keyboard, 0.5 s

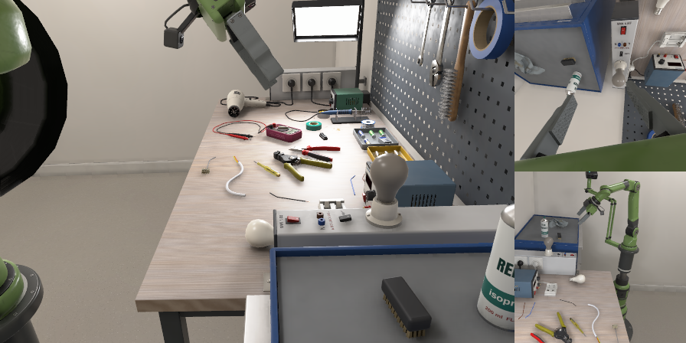R 14 115 550, 56 79 -25, -5 34 94, 86. Camera 1305, -2 43 90, 100 4 0

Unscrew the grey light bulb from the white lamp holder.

> d57 f39 w10 i27 e44 l8
